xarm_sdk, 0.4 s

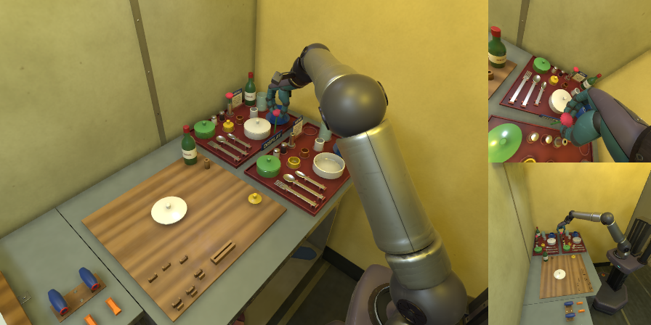R 491 -465 169, -1 2 -100, 84 -55 -2, 22, tips 15 27 124, 23 65 125, 6 63 125, -10 41 61, -21 40 55. Base. Camera 256 357 707, 29 -69 -67, -92 -40 1
arm.set_servo_cartesian([490.6, -465.1, 169.1, -178.9, -0.5, 56.9])
arm.set_gripper_position(194)
arm.move_thumb(15.5, 27.0, 124.0)
arm.move_index(23.5, 64.5, 124.8)
arm.move_middle(6.4, 63.3, 125.3)
arm.move_ring(-9.7, 41.3, 60.8)
arm.move_little(-21.3, 40.0, 55.4)
base.move(0.0, 0.0, 0.0)

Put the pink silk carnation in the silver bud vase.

arm.set_servo_cartesian([443.7, -513.0, 152.5, -178.4, -0.8, 56.9])
arm.set_gripper_position(63)
arm.move_thumb(15.4, 30.2, 123.3)
arm.move_index(22.9, 64.1, 125.3)
arm.move_middle(6.3, 61.0, 124.5)
arm.move_ring(-9.7, 41.4, 60.6)
arm.move_little(-21.0, 40.0, 55.4)
